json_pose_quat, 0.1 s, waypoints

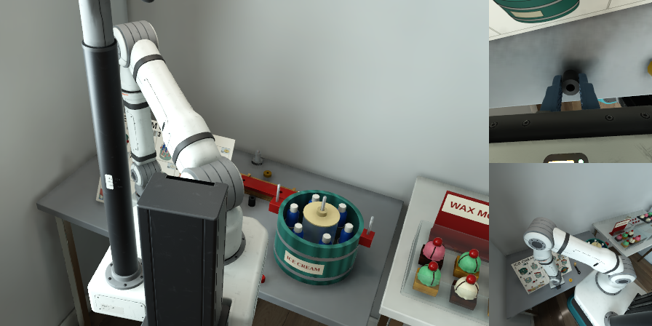R 299 242 762, 0 0 -100, -25 -97 0, 22. Base. Camera -750 -181 1852, 80 11 -59, 18 -98 6
{"arm": {"position": [0.299, 0.242, 0.762], "rotation": [0.001, -0.992, 0.128, 0.003], "gripper": 0.022}, "base": [0.000, 0.000, 0.000]}

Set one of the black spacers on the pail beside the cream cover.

{"arm": {"gripper": 0.016}}
